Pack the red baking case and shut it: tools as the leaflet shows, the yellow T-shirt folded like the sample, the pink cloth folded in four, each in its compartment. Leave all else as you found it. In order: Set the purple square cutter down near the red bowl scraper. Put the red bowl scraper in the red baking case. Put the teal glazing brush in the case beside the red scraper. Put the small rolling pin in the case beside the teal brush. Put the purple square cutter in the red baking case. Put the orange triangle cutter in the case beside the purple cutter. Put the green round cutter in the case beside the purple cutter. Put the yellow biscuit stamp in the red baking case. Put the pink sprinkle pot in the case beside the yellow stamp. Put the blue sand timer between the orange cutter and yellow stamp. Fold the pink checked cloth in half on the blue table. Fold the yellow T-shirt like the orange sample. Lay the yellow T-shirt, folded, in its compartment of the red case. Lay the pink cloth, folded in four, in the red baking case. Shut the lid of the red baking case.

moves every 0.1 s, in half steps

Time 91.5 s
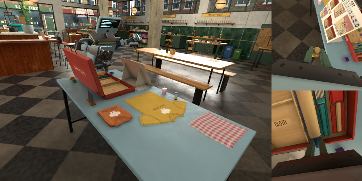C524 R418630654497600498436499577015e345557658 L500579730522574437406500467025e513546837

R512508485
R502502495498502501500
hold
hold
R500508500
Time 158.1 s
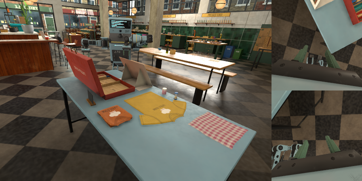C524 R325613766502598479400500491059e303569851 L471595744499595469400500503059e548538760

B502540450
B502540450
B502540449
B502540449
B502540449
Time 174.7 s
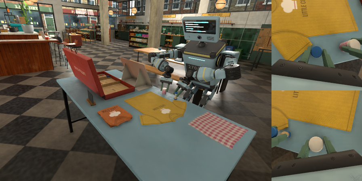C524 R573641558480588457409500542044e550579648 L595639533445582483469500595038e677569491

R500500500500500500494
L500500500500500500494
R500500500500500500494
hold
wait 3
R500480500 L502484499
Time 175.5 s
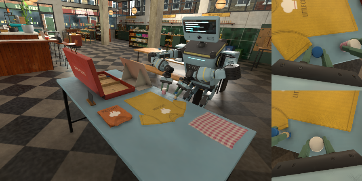C524 R573640558480588457409500542041e550579648 L595639533446582483469500595031e677569491

R501458502 L502466499
R501440506500502500500 L503448501
R502434513499506498500e496464506 L504438504
R499434521499514498500e495460512 L506432508500504500500
R498444532502522499500 L508436512500508500500
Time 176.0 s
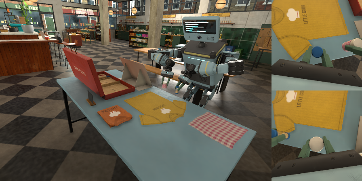C524 R573624561477588458413501549041e549571650 L597623534445582484471500596031e679560491

R496450549502526499500 L511436517500510500500
R492454564500528500500 L513438522500512500500
R489462580500528500500 L515438530500512500500e511456504
R489470586500526500500 L516442532500510500500
R491480576502520499500e502484557 L513456527500508500500
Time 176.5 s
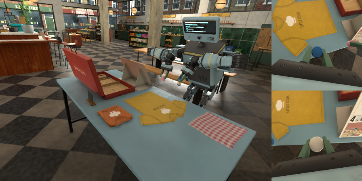C524 R571613581468588465428501569041e547565663 L601607542443582489481500598031e682549491

R494490555502514499500 L512470519
R496496529 L505486511500502500500
hold
hold
hold
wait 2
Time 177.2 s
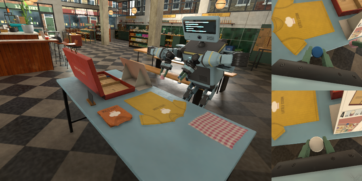C524 R571612587467588467431501572041e548564669 L602604544443582490483500598031e682546491

B500498500
B500496500
B500494500
B500492500
B500491500
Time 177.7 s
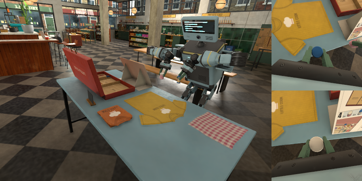C524 R569612589467588467431501572041e546564671 L600604546443582490483500598031e681546493

B500490500
B500488500
B500487500
B500485500
B500484500
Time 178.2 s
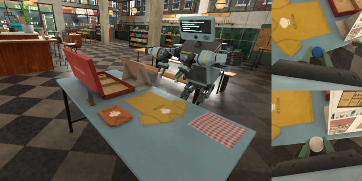C524 R564612594467588467431501572041e542564676 L595604551443582490483500598031e676546498

B500482500
B500481500
B500479500
B500478500
B500477500
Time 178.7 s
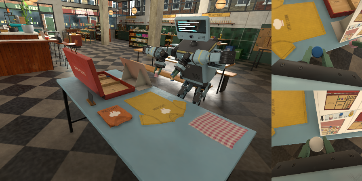C524 R557612603467588467431501572041e535564684 L588604560443582490483500598031e669546507

B500475500
R500500500 B500473500
B500473500
B500472500
B500470500
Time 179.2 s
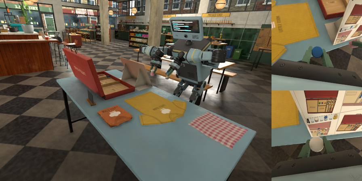C524 R547612614467588467431501572041e525564696 L578604571443582490483500598031e660546518

B500469500
B500468500
B500467500
B500467500
B500466500
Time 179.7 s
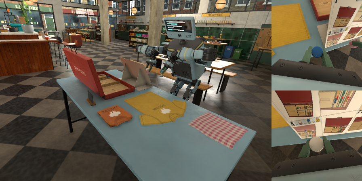C524 R535612628467588467431501572041e514564709 L566604585443582490483500598031e648546531

B500465500
B500464500
B500463500
B500462500
B500462500
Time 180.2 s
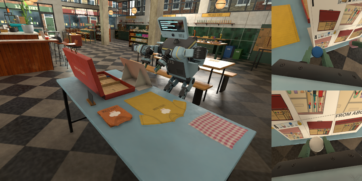C524 R522612643467588467431501572041e501564724 L553604600443582490483500598031e635546546

B500461500
B500461500
B500461500
B500460500
B500460500
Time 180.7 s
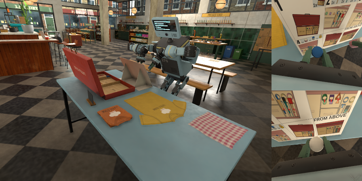C524 R509612658467588467431501572041e487564741 L540604615443582490483500598031e621546563

B500460500
B500459500
B500459500
B500459500
B500459500
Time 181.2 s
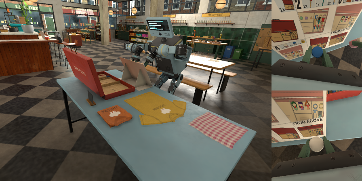C524 R493612677467588467431501572041e472564758 L524604634443582490483500598031e606546580

B500460500
B500460500
B500460500
B500460500
B500460500
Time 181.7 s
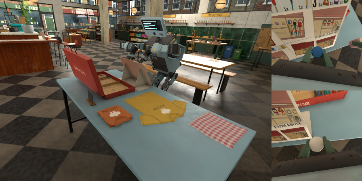C524 R479612694467588467431501572041e457564775 L510604651443582490483500598031e592546597

B500461500
B500462500
B500462500
B500462500
B500463500
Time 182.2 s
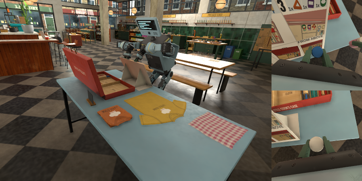C524 R465612710467588467431501572041e444564791 L496604667443582490483500598031e578546613

B500464500
B500465500
B500466500
B500467500
B500468500
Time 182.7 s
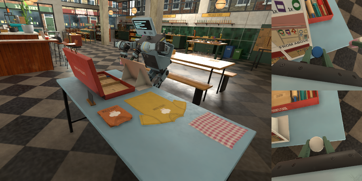C524 R453612724467588467431501572041e431564806 L484604681443582490483500598031e565546628

B500468500
B500469500
B500471500
B500472500
B500473500
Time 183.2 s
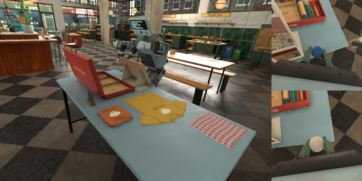C524 R442612737467588467431501572041e420564818 L473604694443582490483500598031e555546640

B500474500
B500475500
B500477500
B500478500
B500479500
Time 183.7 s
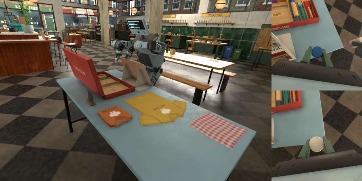C524 R434612747467588467431501572041e412564828 L464604704443582490483500598031e546546651

B500481500
B500483500
B500484500
B500485500
B500486500
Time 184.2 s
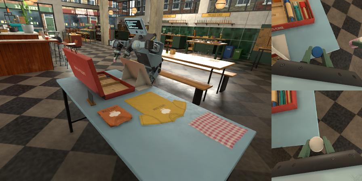C524 R428612754467588467431501572041e405564836 L459604711443582490483500598031e540546658

B500488500
B500490500
B500492500
B500493500
B500495500
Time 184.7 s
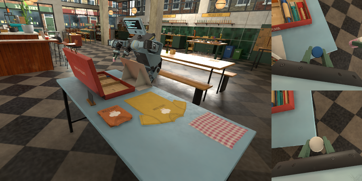C524 R424612757467588467431501572041e402564840 L455604714443582490483500598031e536546662

B500496500
hold
hold
B500499502
B500496505
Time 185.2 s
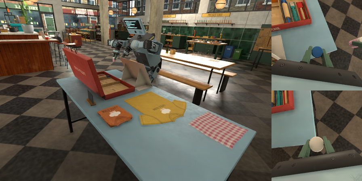C524 R424612758467588467430501572041e401564840 L455604715443582490482500598031e536546663

B500494507
B500492510
B500490513
B500488515
B500486517
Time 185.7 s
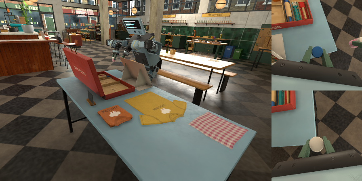C524 R423612756468588466427501568041e396564838 L456604715444582487478500597031e538546666

B500484520
B501482523
B501480525
B501478527
B500476530
